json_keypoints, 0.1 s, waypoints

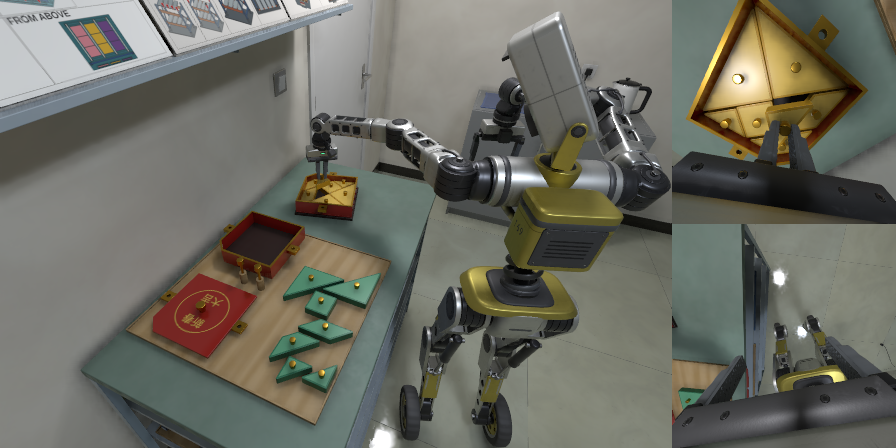R 274 52 1153, 0 0 -100, 0 -100 0, 110. L 451 595 966, 0 0 -100, -30 95 0, 14. Base. Camera -727 479 1664, 78 4 -62, 6 -100 2
{"right": {"points": [274.4, 52.2, 1273.1, 274.4, 117.2, 1153.1, 274.4, -12.8, 1153.1]}, "left": {"points": [450.8, 595.5, 1086.3, 446.1, 611.9, 966.3, 456.4, 579.1, 966.3]}, "base": [0.0, 0.0, 0.000]}

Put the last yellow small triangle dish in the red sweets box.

{"right": {"points": [274.2, 53.1, 1273.1, 274.2, 118.1, 1153.1, 274.2, -11.9, 1153.1]}, "left": {"points": [451.1, 600.1, 1080.5, 448.6, 609.8, 960.5, 454.6, 590.7, 960.5]}}
